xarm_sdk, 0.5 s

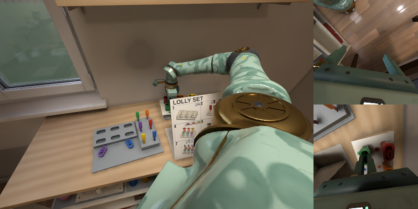R 368 -566 913, 0 0 -100, 67 -74 0, 11. L 322 431 798, 0 0 -100, 0 100 0, 110. Base. Head -54 43. Camera 100 -65 1417, 43 -60 -68, -81 -58 0
right.set_servo_cartesian([367.5, -565.9, 912.7, 179.7, 0.1, 42.0])
right.set_gripper_position(82)
left.set_servo_cartesian([322.0, 431.4, 797.9, -179.9, 0.0, -180.0])
left.set_gripper_position(850)
base.move(0.0, 0.0, 0.0)
head.move(-54.2, 42.7)

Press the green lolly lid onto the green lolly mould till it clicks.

right.set_servo_cartesian([367.1, -566.3, 924.0, 180.1, 0.1, 42.2])
right.set_gripper_position(0)
left.set_servo_cartesian([323.2, 430.3, 798.5, -180.0, 0.0, -180.0])
